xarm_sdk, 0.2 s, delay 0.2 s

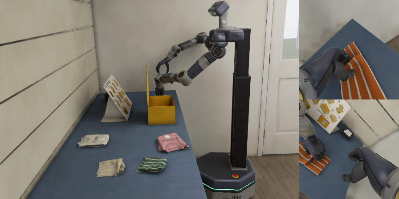R 524 -273 214, 8 3 -100, 95 29 8, 59, tips 14 9 124, 21 84 125, 4 84 125, -13 85 122, -27 87 110. L 522 -115 15, 0 -2 -100, -11 99 -2, 31, tips 15 -28 123, 21 -73 125, 4 -74 125, -12 -73 122, -27 -75 109. Base. Camera 260 2282 728, 15 -95 -29, -99 -14 -4
right.set_servo_cartesian([524.2, -273.1, 213.5, 175.2, -0.1, 106.8])
right.set_gripper_position(527)
right.move_thumb(14.5, 9.3, 124.3)
right.move_index(21.2, 83.7, 125.4)
right.move_middle(3.8, 83.8, 125.0)
right.move_ring(-12.8, 85.1, 121.8)
right.move_little(-27.1, 86.9, 109.6)
left.set_servo_cartesian([521.9, -114.7, 14.9, -178.8, -0.3, -173.8])
left.set_gripper_position(272)
left.move_thumb(15.4, -27.6, 122.8)
left.move_index(21.1, -72.5, 124.8)
left.move_middle(3.9, -73.9, 124.7)
left.move_ring(-12.5, -73.0, 121.7)
left.move_little(-27.4, -74.8, 109.2)
base.move(0.0, 0.0, 0.0)

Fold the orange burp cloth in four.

right.set_servo_cartesian([524.2, -273.0, 213.5, 175.2, -0.1, 106.8])
right.set_gripper_position(530)
right.move_thumb(14.7, 9.9, 124.3)
right.move_index(21.2, 83.9, 125.5)
right.move_middle(3.8, 83.2, 125.0)
right.move_ring(-12.8, 85.3, 121.8)
left.set_servo_cartesian([521.9, -119.5, 13.1, -178.3, 0.0, -174.3])
left.set_gripper_position(291)
left.move_thumb(15.4, -23.2, 125.0)
left.move_index(21.0, -73.0, 125.7)
left.move_middle(3.9, -73.0, 125.7)
left.move_ring(-12.5, -71.1, 121.7)
left.move_little(-27.5, -72.9, 109.3)
